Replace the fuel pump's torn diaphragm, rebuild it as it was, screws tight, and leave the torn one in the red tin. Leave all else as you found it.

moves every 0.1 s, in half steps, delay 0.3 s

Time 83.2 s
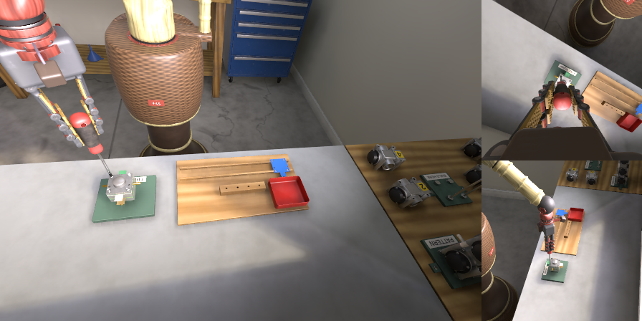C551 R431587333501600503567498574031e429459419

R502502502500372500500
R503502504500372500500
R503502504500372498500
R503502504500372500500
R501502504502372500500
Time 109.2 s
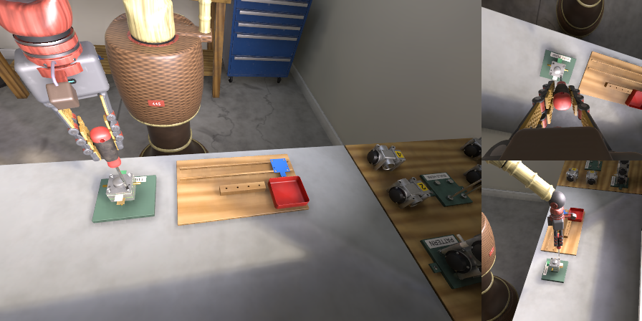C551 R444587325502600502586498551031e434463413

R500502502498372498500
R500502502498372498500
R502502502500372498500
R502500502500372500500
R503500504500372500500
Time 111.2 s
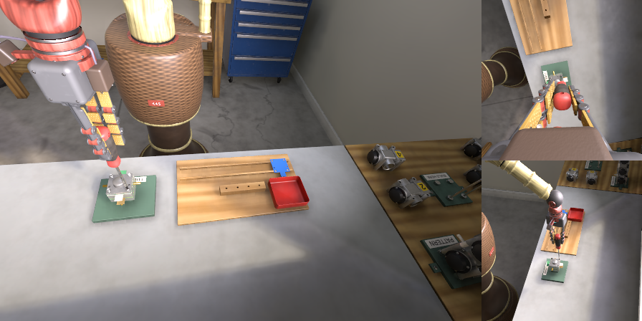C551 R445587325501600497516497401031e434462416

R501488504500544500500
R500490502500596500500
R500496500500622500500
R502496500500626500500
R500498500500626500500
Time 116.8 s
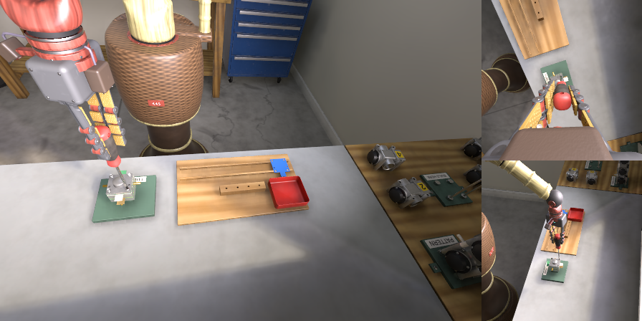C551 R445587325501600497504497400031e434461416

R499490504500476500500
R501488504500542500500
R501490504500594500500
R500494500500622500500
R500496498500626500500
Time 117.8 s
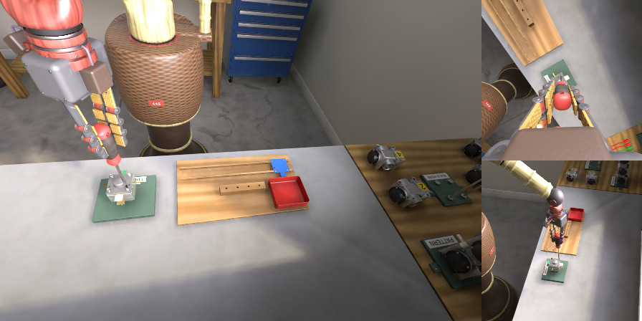C551 R445586325500600497473497404031e434461416

R496498499500628500500
R496498499500626500500
R496496501500626498500
R494494501500628498500
R494496503500628498500
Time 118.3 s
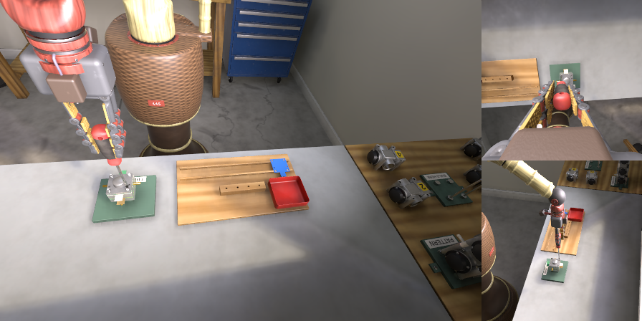C551 R445586324497600499402497482031e435462415

R494496503500626500500
R494496503500626500500
R494496503500626500500
R495498505500628498500
R495496505500628498500
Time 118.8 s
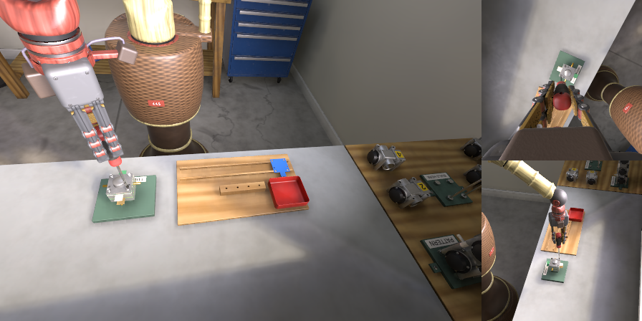C551 R444586324498600502450497587031e435463413

R497496505500626500500
R499496504500626500500
R499498506500618500500
R499496504498578500500
hold
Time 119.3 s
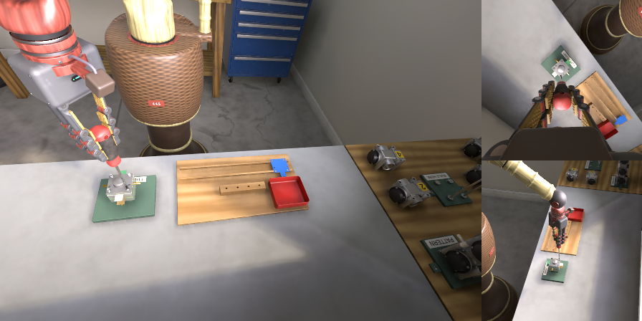C551 R444586325501600503556497583031e434463413

R498496502500506500500
hold
hold
R498502502
R499508504500492500500
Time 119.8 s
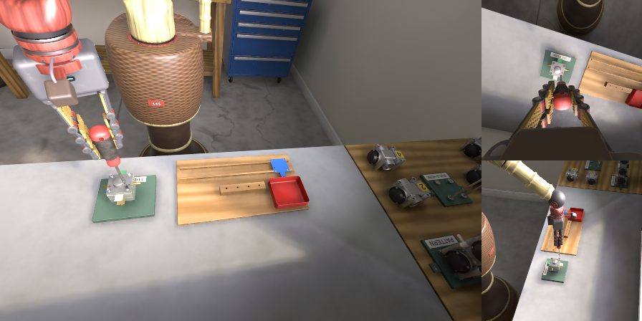C551 R444586325501600502587498549031e434462414

R498506502500450500500
R498502500500404500500
R498502498500378500500
R500502498500372500500
R500502500500372500500
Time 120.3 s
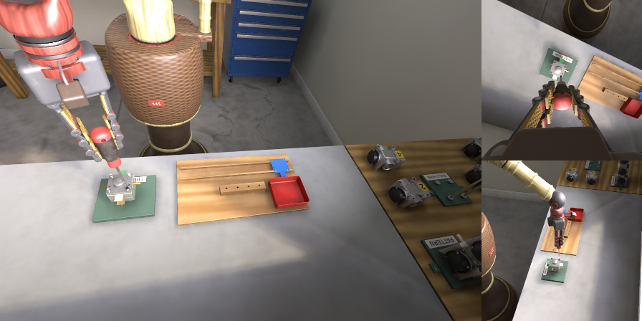C551 R444587325501600502580498560031e434463413

R502502500500372498500
R502502502500372498500
R502502502500372498500
R502502502500372498500
R503502504500372500500
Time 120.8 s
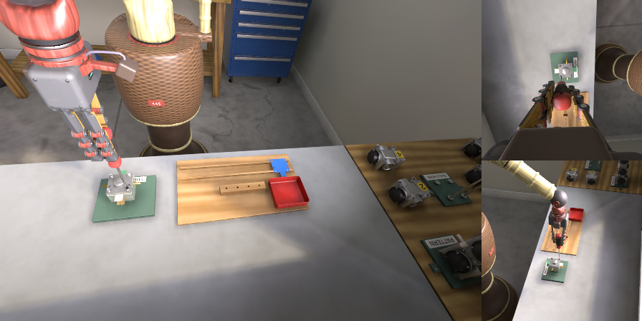C551 R444587324498600502484497599031e435463412

R501502504500372500500
R501502504502372500500
R499502504502372500500
R499502506502372500500
R499502506500372500500
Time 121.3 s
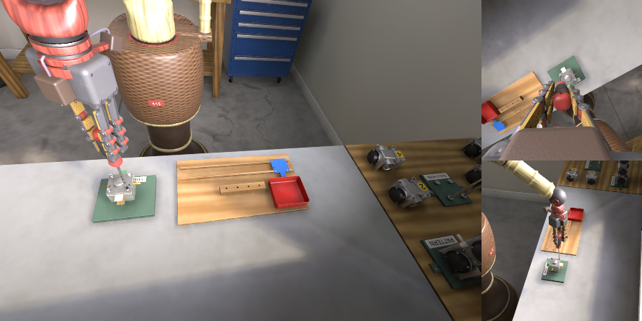C551 R445587324496600499404497529031e435463414

R499502506500372500500
R499502506502372500500
R497502507502372500500
R497502507500372502500
R495502507500372500500
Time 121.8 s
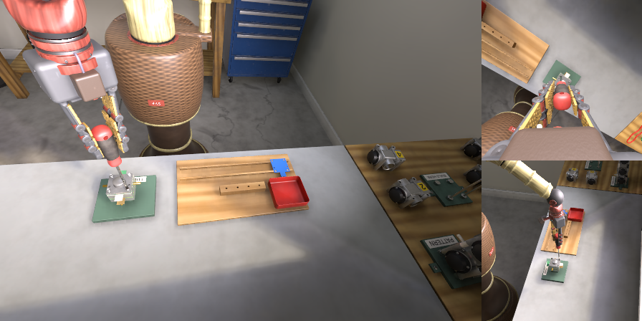C551 R445587325499600497441497419031e435462415

R495502505500372502500
R494500503500380502500
R498496502500422502500
R499490504500476500500
R501488504500542500500
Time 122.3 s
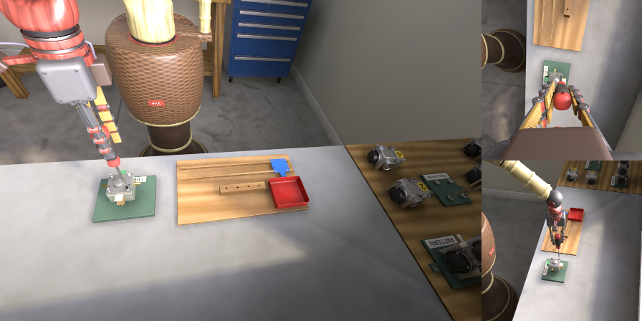C551 R445587325502600498547497412031e434462416

R503490504500594500500
R502494500500622500500
R500496498500626500500
R499496496500626500500
R500496498500626500500
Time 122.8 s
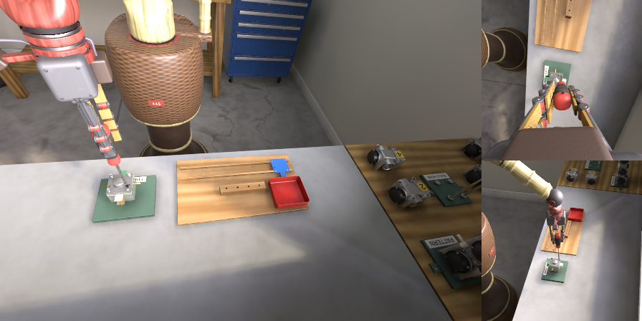C551 R445586326502600498539498408031e434461416

R498496498500626500500
R498496498498626500500
R496498499498628500500
R496498499500628498500
R496498499500626498500
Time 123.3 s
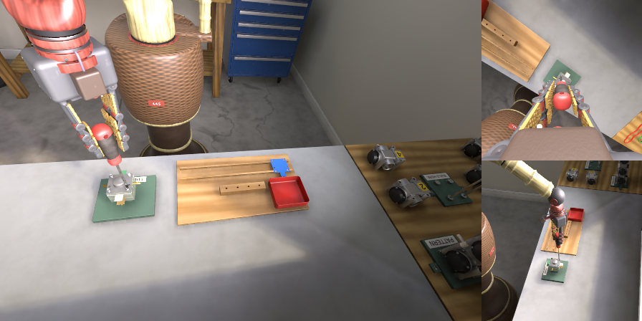C551 R446586324498600498434497425031e435462415

R494496499500626500500
R494496503500628500500
R494494503498628500500
R494496503498626500500
R494496503498626500500
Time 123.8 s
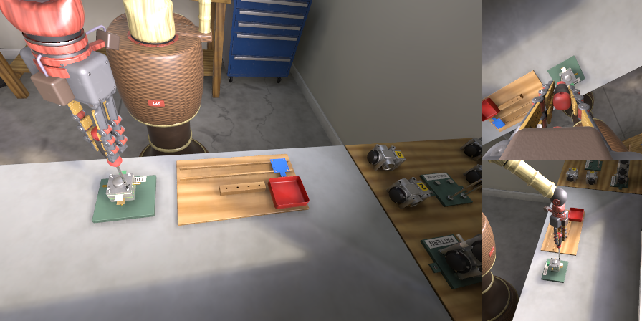C551 R445586324497600501407496537031e435463413

R495498505500626500500
R497496505500628500500
R497496507500628500500
R497496507498626500500
R497498507498626500500
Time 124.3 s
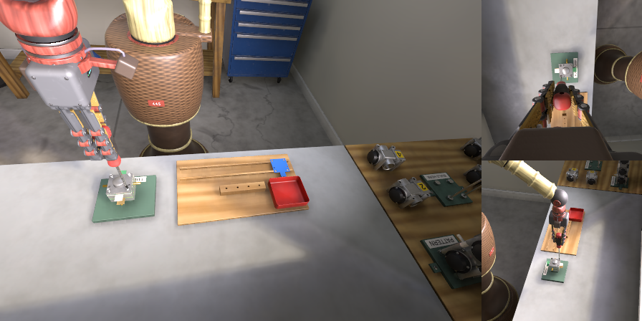C551 R444586324498600503481497598031e435463413

R499496506498618500500
R499496504500578500500
R498496502500532500500
R498496500
hold
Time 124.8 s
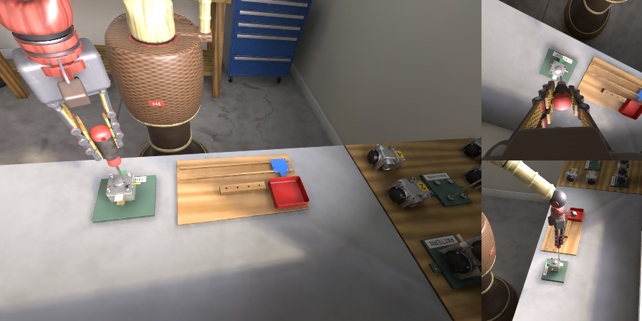C551 R444586325501600503579498561031e434463413

hold
R498502500
R498508498500492500500
R498506498500452500500
R500502498498406500500
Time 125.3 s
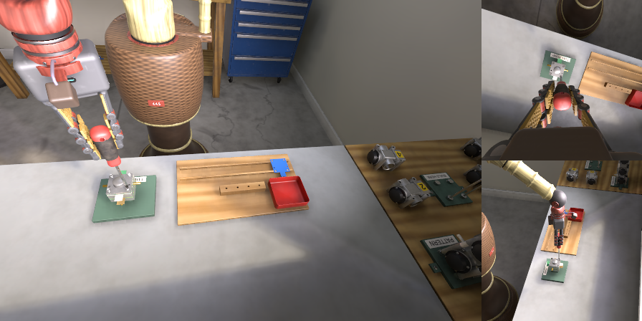C551 R444586325501600503587498549031e434463413

R500500500498378500500
R502500502498372500500
R502500502498372500500
R501500504498372498500
R501500504500372498500
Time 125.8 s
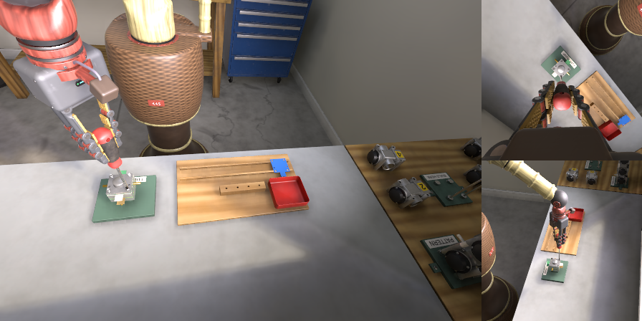C551 R444587324499600504549497587031e435464412

R501500504500372498500
R501500504500372498500
R499500504500372498500
R499500504500372498500
R499500504500372498500
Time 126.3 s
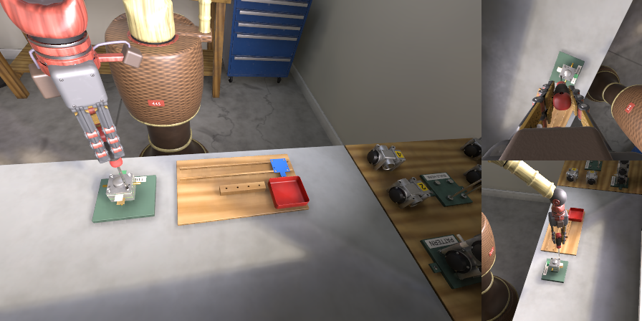C551 R445587324496600500434497575031e436463413

R499500504502372500500
R499500504502372500500
R497500505500374500500
R497500505500374500500
R497500505500372500500
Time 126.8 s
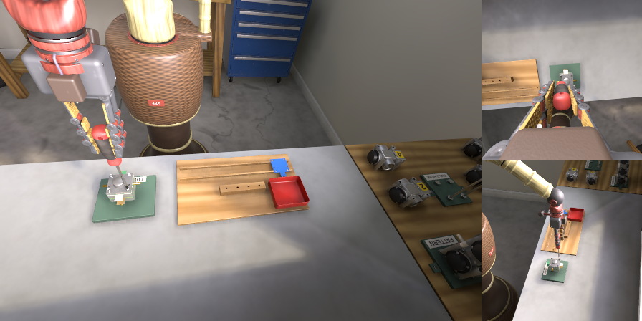C551 R445587325498600497404497473031e435462415

R496500503500372502500
R496500503500372502500
R496500503500374502500
R496500503500374502500
R496500501500380502500
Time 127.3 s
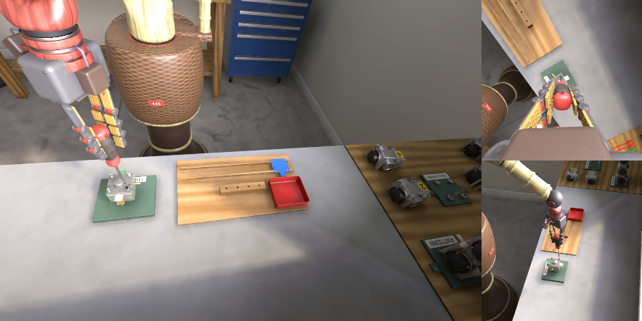C551 R444587325502600497482498402031e434462416

R496494503500422502500
R499488504498476500500
R499488504498544500500
R501490504500594500500
R501494504500620500500
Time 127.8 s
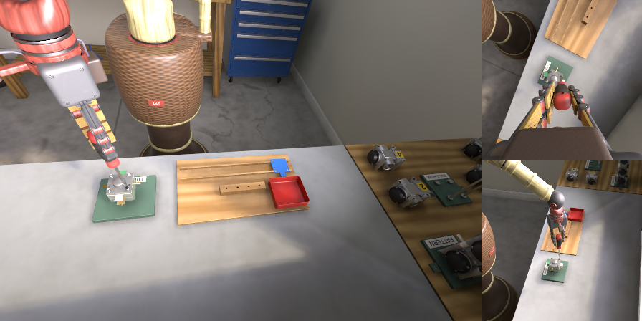C551 R444587325504600500565498424031e433463414

R500496502500626500500
R500496500500628500500
R498498500500626498500
R498496500500626498500
R498496502500626498500
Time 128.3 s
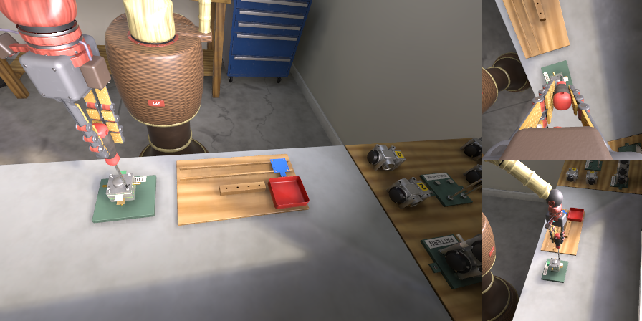C551 R445586325502600497495497400031e434461416

R498496502500628500500
R498498502500628500500
R500496500500626498500
R500496500500626498500
R498494500500626498500
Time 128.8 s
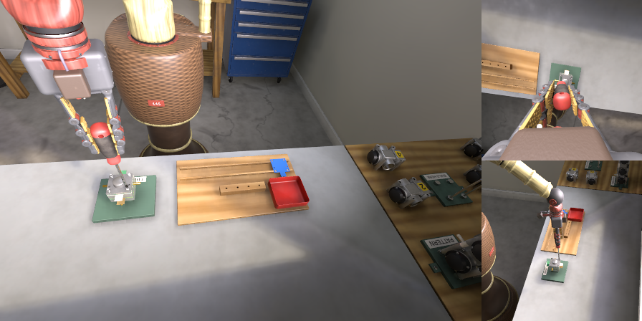C551 R445586325498600497404497471031e435461416

R496496501500628498500
R496496501500628498500
R496498503500626498500
R496496503500626500500
R496496501500628500500
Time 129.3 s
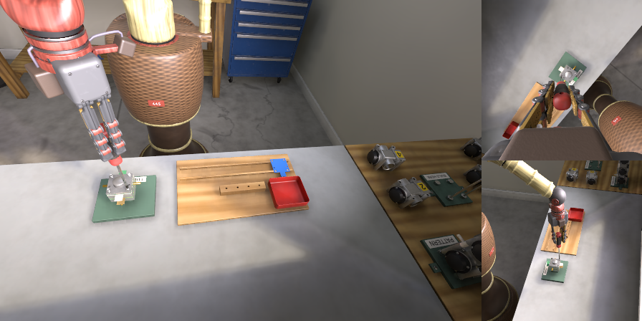C551 R445586324497600500432498574031e435462415

R496496501500628500500
R496496503500626498500
R497496505500626498500
R497496505500618500500
R496496503500578500500
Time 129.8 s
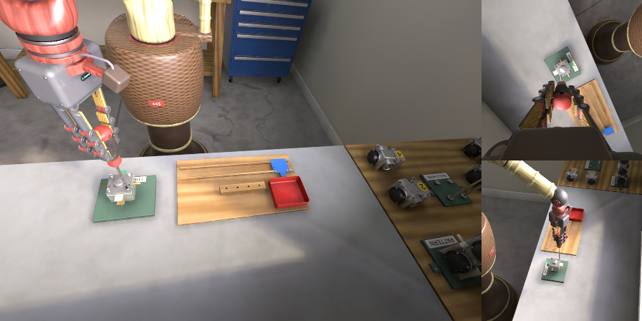C551 R444586324498600503537498593031e435463413

hold
hold
R498496502500500500500
hold
hold
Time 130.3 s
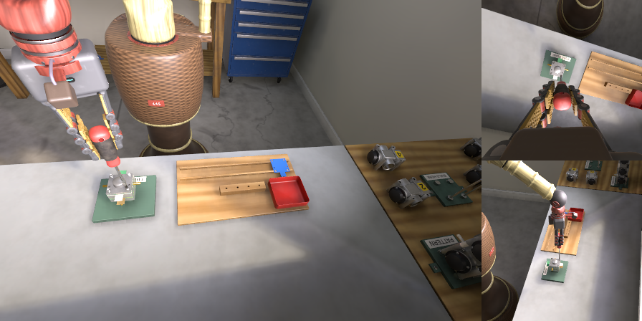C551 R444586324501600503587498549031e434463413

R497504505
R497510505500492500500
R499508504500452500500
R498502502500406500500
R500502500500378500500
R500502500500372500500
R500502502500372500500
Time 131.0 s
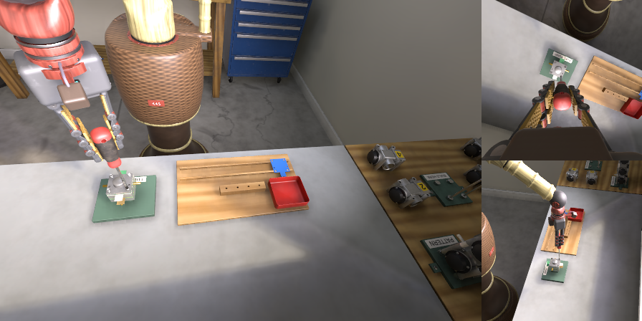C551 R444587325500600503580498560031e434464413

R501502504500372498500
R501502504500372498500
R501502504500372500500
R501502504500372500500
R499502504500372500500
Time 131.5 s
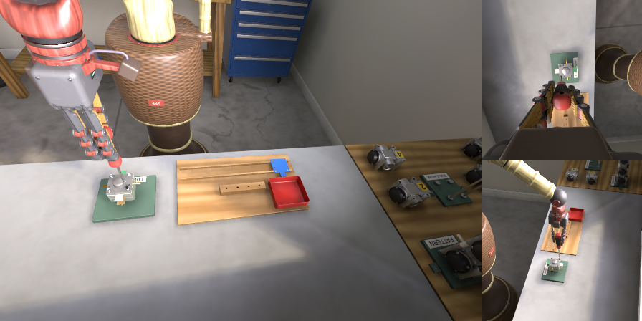C551 R444587324497600501473498596031e435464413

R499502504502372500500
R499502504502372500500
R499502504502372500500
R497502505502372500500
R497502505502372500500
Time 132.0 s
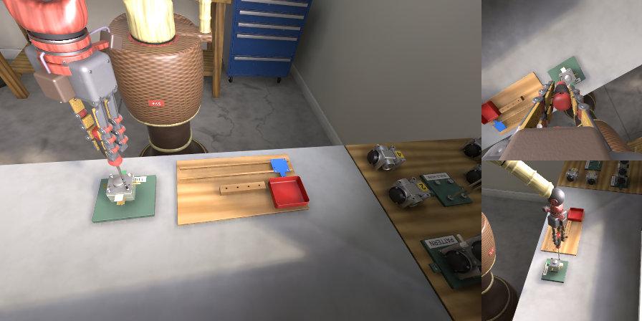C551 R445587325497600497402497518031e435462415

R497502505500372502500
R497502505500372502500
R497502505500372502500
R496502503500372502500
R496502503500372502500
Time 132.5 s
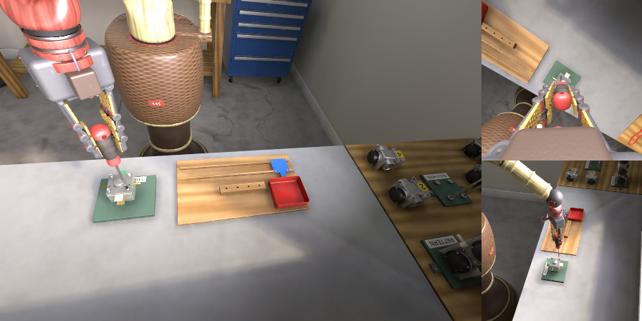C551 R444587325500600496432498427031e434462416

R496502503500372502500
R496500503500380502500
R498496502500420502500
R499490504500474502500
R501488504500542500500
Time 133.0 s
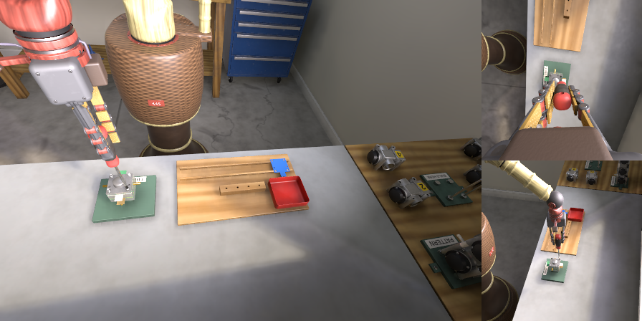C551 R444587325504600499546498411031e433462415

R499490504500594500500
R500494502500622500500
R500496502500626500500
R500496500500626500500
R498498500500626500500
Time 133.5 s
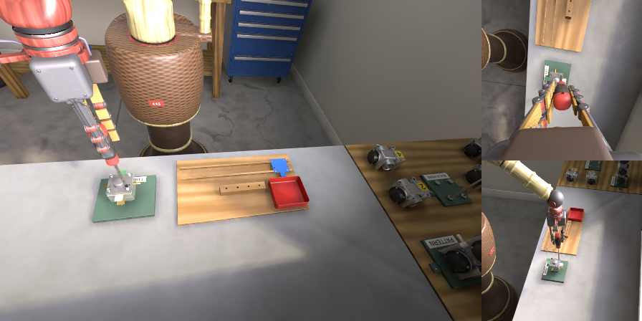C551 R444586325503600499539498408031e433462416

R498496500500626498500
R498496500500628498500
R498496500500628500500
R498498500500626500500
R498496500500626500500
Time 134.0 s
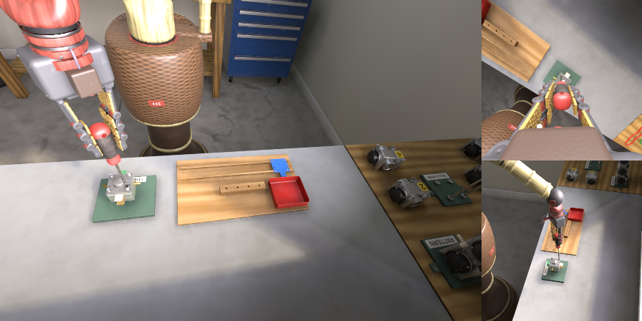C551 R445586325500600497426498432031e434461416

R496496503500628498500
R496496503500628498500
R496496503500626498500
R496496503500626500500
R496496503500626500500
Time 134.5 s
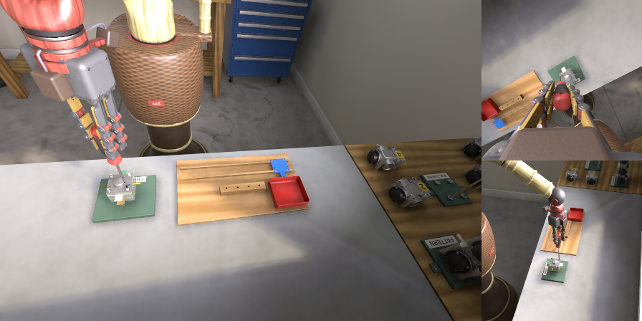C551 R445586324497600499407498537031e435462415

R496496503500628500500
R496496501500628498500
R496496503500626498500
R496496503500626500500
R497496505500626500500
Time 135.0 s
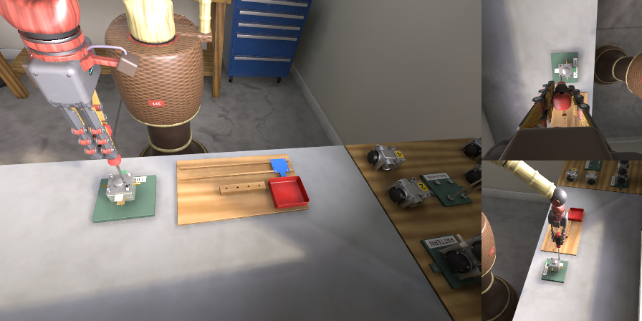C551 R444586325497600502493498600031e435463414

R499496504500620500500
R499496504500578500500
R498496502500532500500
hold
hold
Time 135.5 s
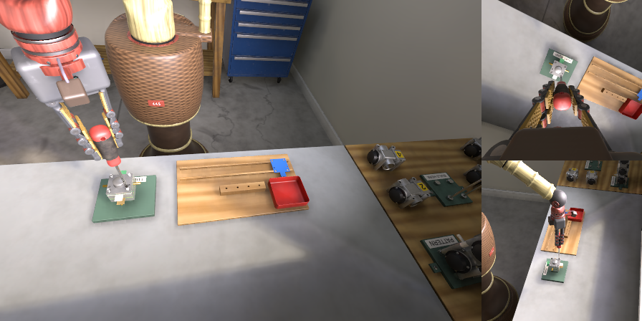C551 R444586325501600503584498554031e434463413

R498504500
R498508500500492500500
R498506500500452500500
R498502500500408500500
R500502500498384500500
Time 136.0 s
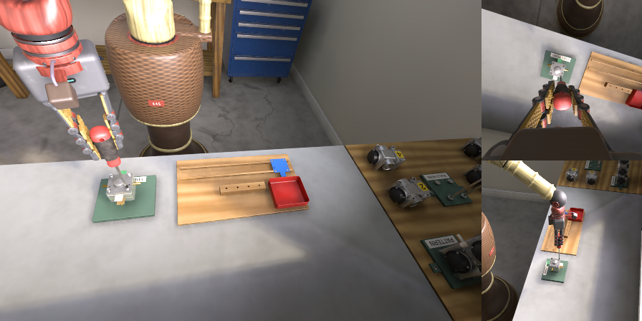C551 R444587325501600503587498550031e434463413

R500502502498378500500
R500502502498376500500
R500502502500376498500
R500502502500376498500
R501502504500376500500
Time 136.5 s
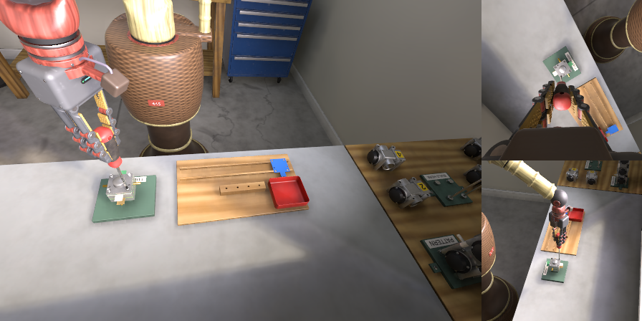C551 R444587324498600503521498598031e435464412

R501502506500376500500
R501502506500378498500
R499502504500378498500
R499502504502376498500
R497502505502376500500
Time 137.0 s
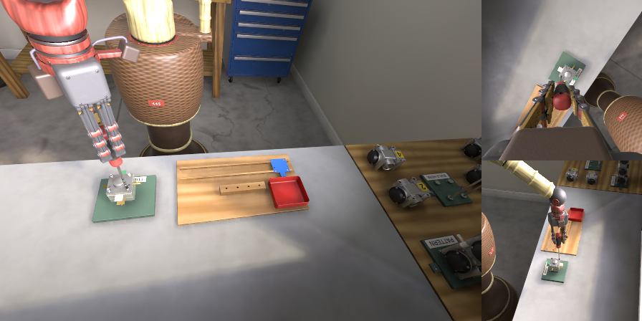C551 R445587325496600499424497565031e435463414

R499502504500376500500
R497502505500378500500
R497502505500378502500
R497502505502376502500
R496502503500376502500
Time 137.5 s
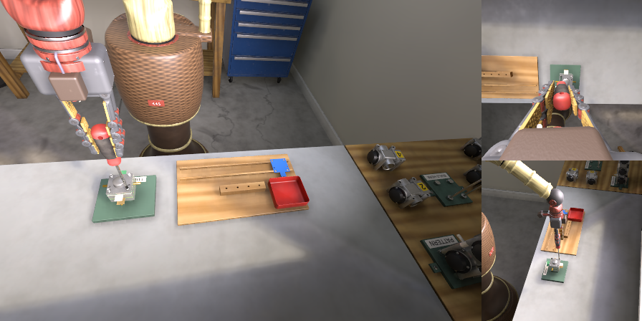C551 R445587325499600497403498474031e435462416

R494502503500376500500
R494502503500376500500
R496502503500376502500
R498500502500386502500
R498496502500424502500
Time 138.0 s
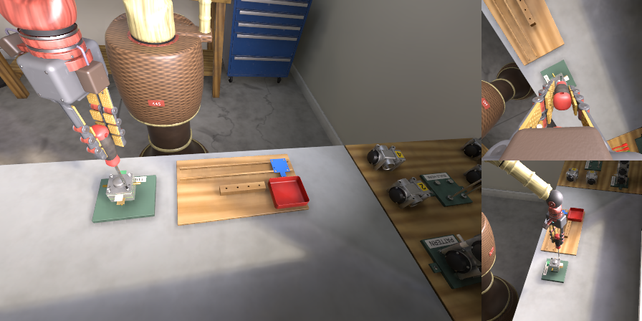C551 R444587325503600497488498401031e433462416

R499490504
R499488504
hold
Re501492486
hold
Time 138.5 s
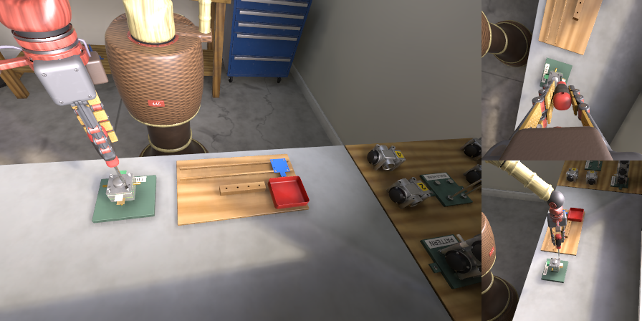C551 R444586325503600500551498414031e433462415

hold
hold
R498482502
R503470504
R520468500501502496500
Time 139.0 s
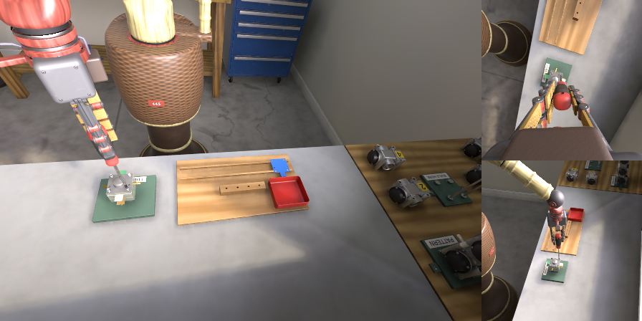C551 R444586325503600500551498414031e433461415

R544478498506506489500
R572494493511512482500
R594508489512516475500
R602518491513516473500
R605520497513516471500
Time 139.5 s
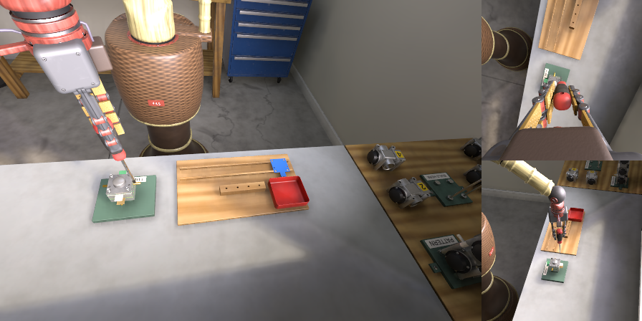C551 R449581325506600501549498413031e434460415

R604522501511518472500
R602524504509518472500
R602524504509518470500
R601528506509516470500
R601534508507516470500
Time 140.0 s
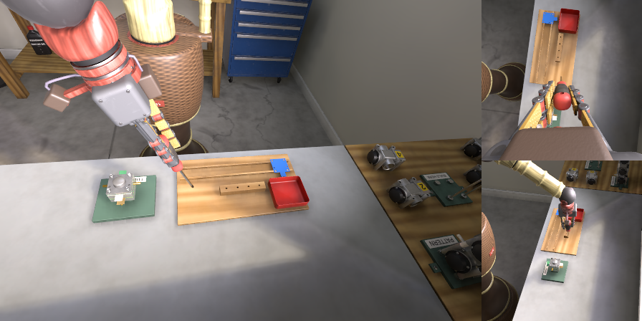C551 R477586323530595510534500406031e439467407

R593540509507516472500
R569558510504512479500
R540574507502508487500
R515578505
R500566502499502496500
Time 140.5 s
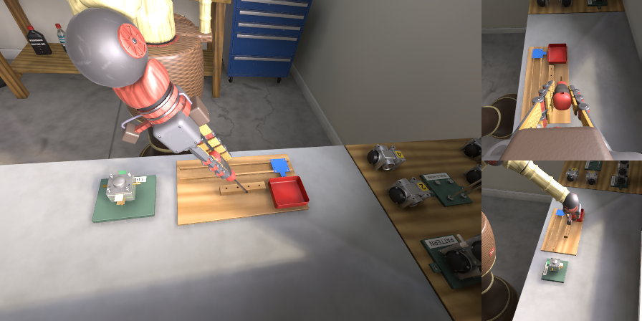C551 R503596324553584512521500402031e445475400

R496546503
R496526503500500500506
R496508503
R494504503
R486510503499500506500
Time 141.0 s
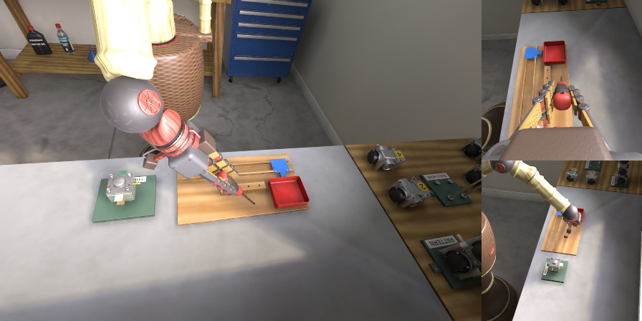C551 R506613325557582511518500402031e447484394

R476518500498500511500
R461532497497500517500
R452542495496500521500
R448556493496500523500
R452564495494502525500
